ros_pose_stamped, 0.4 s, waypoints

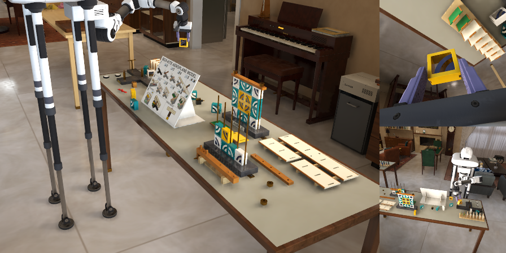R 742 -48 305, 23 32 -92, -79 61 2, 53. Base. Camera -479 -2289 883, 45 79 -43, 87 -49 2
pose: {position: {x: 0.7423, y: -0.0481, z: 0.3046}, orientation: {x: -0.429, y: 0.881, z: 0.097, w: 0.176}}
gripper: {position: 0.0533}
base: {forward: 0.0000, left: 0.0000, turn_left: 0.000}

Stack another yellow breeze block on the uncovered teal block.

pose: {position: {x: 0.6925, y: -0.1830, z: 0.3508}, orientation: {x: -0.340, y: 0.920, z: 0.075, w: 0.178}}
gripper: {position: 0.0435}
base: {forward: 0.0000, left: -0.0003, turn_left: 0.000}
